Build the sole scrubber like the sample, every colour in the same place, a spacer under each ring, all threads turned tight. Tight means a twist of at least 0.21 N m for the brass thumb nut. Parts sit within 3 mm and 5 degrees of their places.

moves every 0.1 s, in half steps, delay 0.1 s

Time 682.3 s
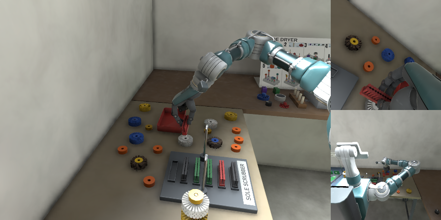C527 R518607433515599501404515525011t515533624i524559625m506560625r490542556l478541551e589548490

R467514403499494492500
R467520403499494492500
R470530409499494492500
R472538416499494492500
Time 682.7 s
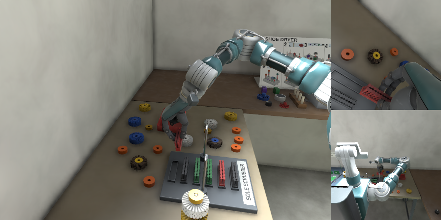C527 R510610413522597501404522520011t515533624i524559625m506560625r490542556l478541551e572547475

R477538435499496496500e457514444
R486534455500498498500
R494520477
hold
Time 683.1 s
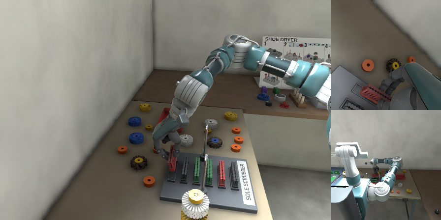C527 R506618399527596502405526517011t515533624i524559625m506560625r490542556l478541551e562550462

hold
hold
R504508501502502502500
R506514499504506503500
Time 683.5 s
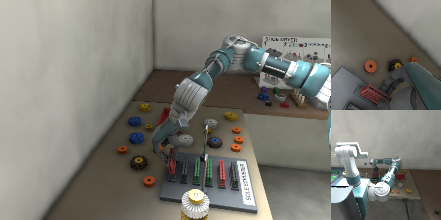C527 R505618398527596502405526518011t515533624i524559625m506560625r490542556l478541551e562550462

R506520499
R504520499502502500500
R502518498
R503512496
